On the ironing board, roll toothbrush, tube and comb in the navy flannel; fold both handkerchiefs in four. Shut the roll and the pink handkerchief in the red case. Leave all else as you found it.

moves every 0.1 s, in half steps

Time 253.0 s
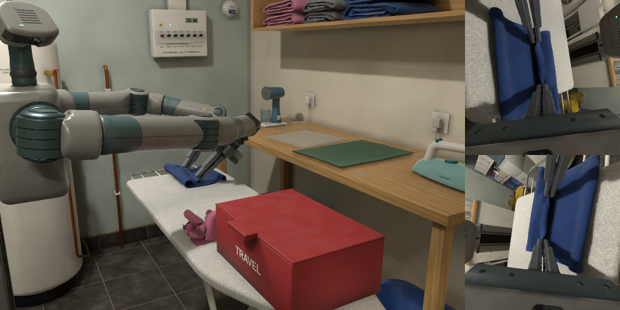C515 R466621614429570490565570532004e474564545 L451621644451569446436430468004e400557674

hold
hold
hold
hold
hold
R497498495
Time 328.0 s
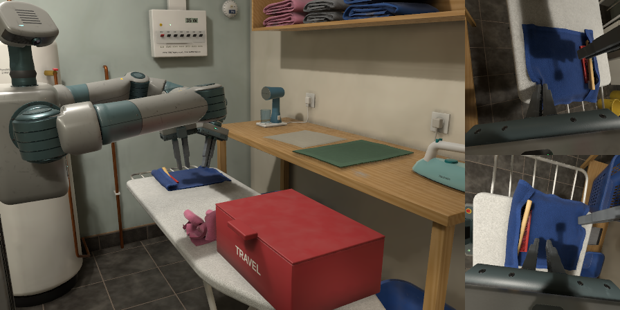C515 R453614624507599513589487544019e480541536 L471623654479589461417462459004e402541672

R546484485505498505500
R548490486504500507500 L500498498501500498500
R549494488504500507503 L500498498503500495500e498496500
R551496490504500507500 L500498498504500493500e493492504
R550498492503500505500 L500498498504500491500
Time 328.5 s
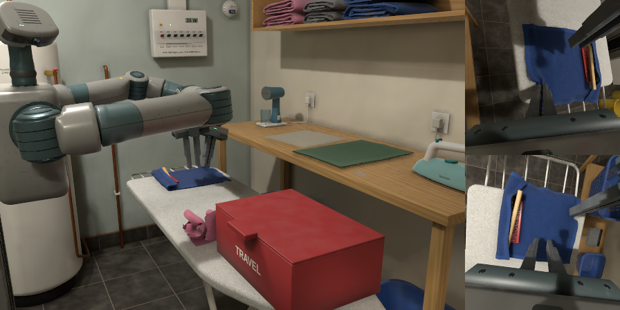C515 R463612622503599516589490544022e484543529 L471623654481590462416465458004e401540673

R550500492503500505500 L500498498503500489500
R550500492501500506500 L500498498503500489500
R550500494501500506500 L500498498506500490500
R550500494501500506503 L499496496506500490500
R550502494503500505500 L499496496506500490500
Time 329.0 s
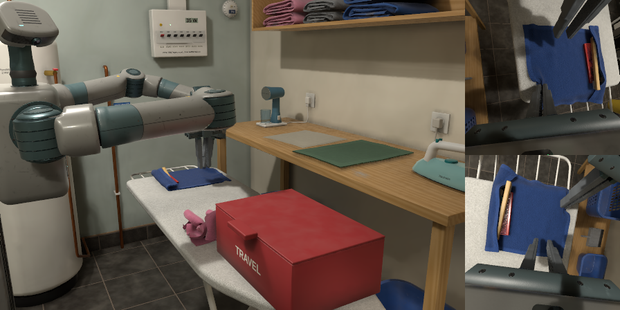C515 R473612621499599517590494544025e486545525 L471623654487593465414472457004e397538676

R550502494504500507500 L497496497505500488500
R550504496504500507500 L497496497505500488500
R550504496504500507503 L497498497505500488500
R549506498504500507500 L498498499507500486500
R547510499504500507500 L498498499508500484500
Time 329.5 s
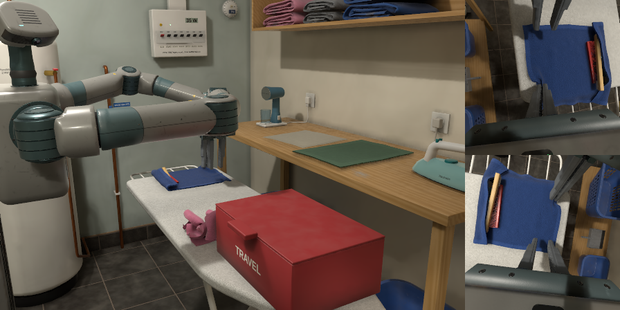C515 R483613621493598519590497544028e487548522 L471623654494595468412480456004e392536679

R537518501501500506500 L499498496509500479500e471482515
R529526501501500504500 L497498497511500479500
R517532502 L497498497509500479500
R513536501 L497498497508500482500
R508530500 L500498498507500486500
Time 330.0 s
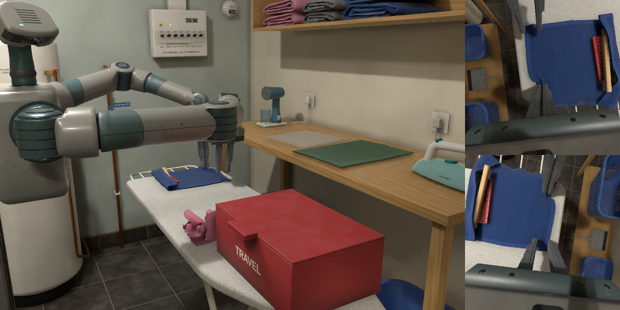C515 R489619621490598520590500544028e487552523 L470623654507596474411495456004e385532682

R504522499 L500498498506500490500
R501512498
hold
hold
hold
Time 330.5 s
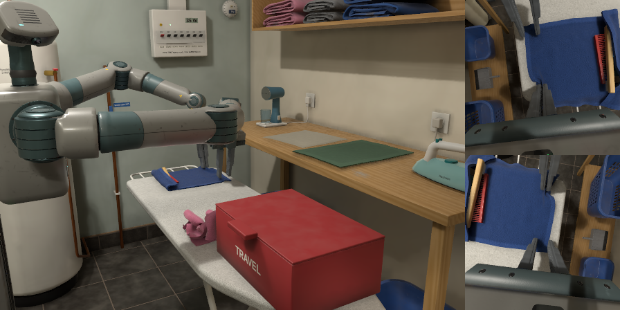C515 R490622622491598520590500544028e487554523 L470623654511597477410499456004e383531683

hold
R497500497
R497502497
R495506497
R495508497502498500500
R495508495
R495506495
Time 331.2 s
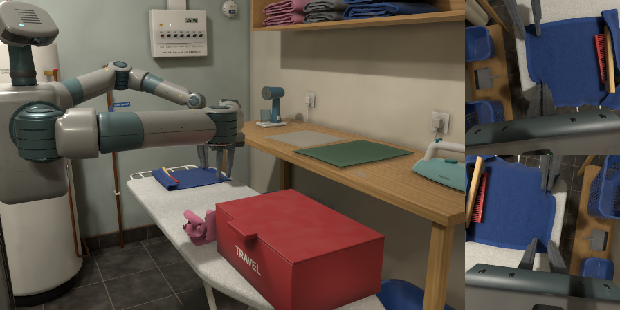C515 R489623622491597520590500544028e487555523 L470623654511597477410499456004e383531683

hold
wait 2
R500500498
hold
R498502499
R498502499
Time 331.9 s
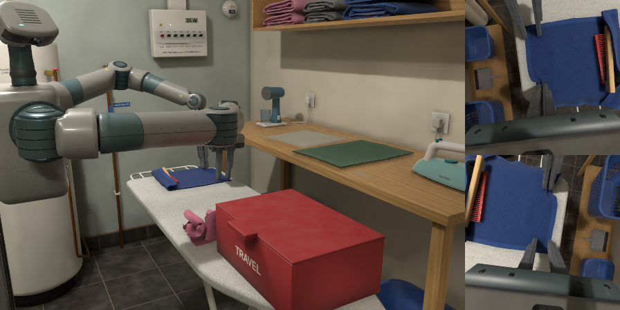C515 R489624621490597521589499545028e487556522 L470623654511597477410499456004e383531683

R498504499
hold
hold
R498502499500500502500
hold
hold
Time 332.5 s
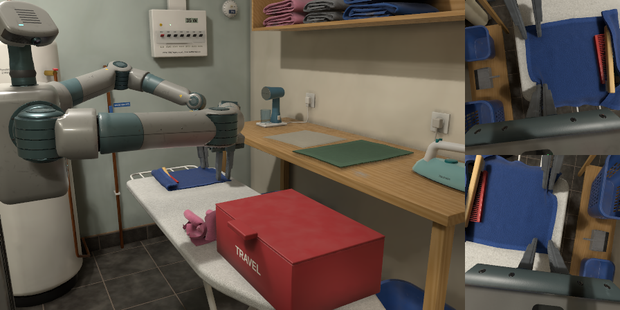C515 R489625622490597521589500545028e487556523 L470623654511597477410499456004e383531683

hold
R498502499500500500494
hold
R495502497500500500490
hold
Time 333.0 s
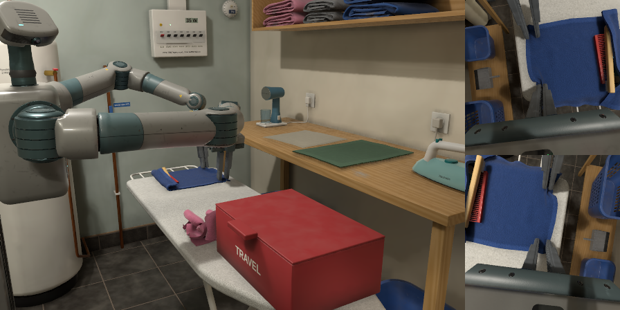C515 R489625622490597520590500545018e487556523 L470623654511597477410499456004e383531683

R495502495500500500492
R493504496
R493504496500500500496
R492504494
hold
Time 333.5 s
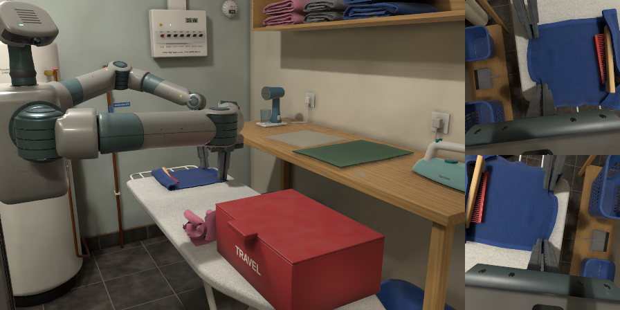C515 R488625621490597520589500545006e487556523 L470623654511597477410499456004e383531683

R492504494
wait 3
R495504495
hold
hold
R497500497 L504498499
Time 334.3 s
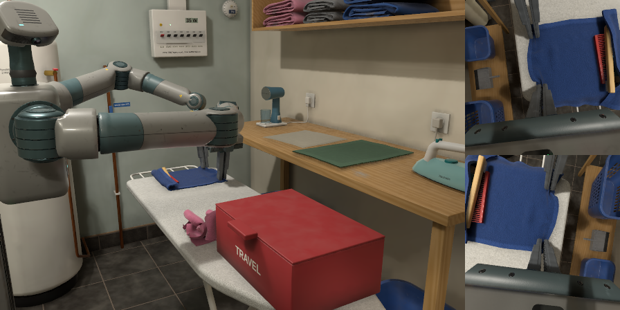C515 R488625621490597521590499545006e487556522 L470623654511597477410499456004e383531683

R501496498 L509496502
R509492502 L515494505501500498500
R515488505 L520492507
R523488509 L528492512
R529488511 L532492515
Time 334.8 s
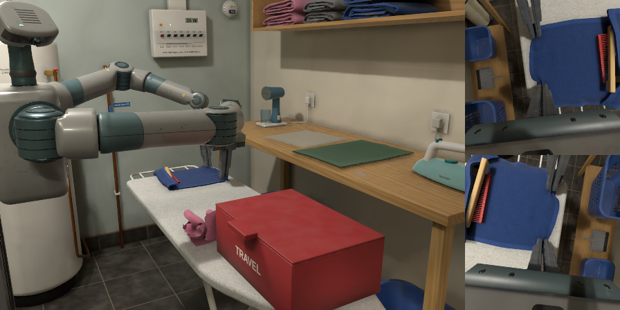C515 R490623622490597520589500545005e487555523 L474623656512597477410500456004e385532682

R528486512 L530486513
R523480511 L525480510
R512470505 L514470505
R504462499 L502462500
R497456495 L495456495
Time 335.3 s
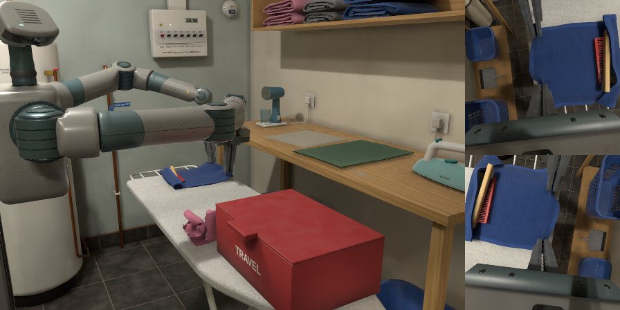C515 R494619624490597520589500545005e486553526 L478618658512597477410500456004e387531680

R492454494 L492454494
R490454494 L490454494
R490456492 L490456492
R487458491 L488456493
R486458491 L485456489
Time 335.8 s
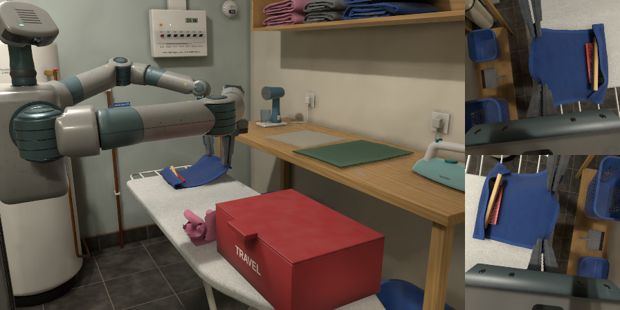C515 R492610623490597520590500545005e486548525 L476610657512597477410500455004e385527681

R483458490 L483458488e491476498
R479460489 L481460488
R476462487 L478460487
R476462485 L476464485
R473464484 L474464486
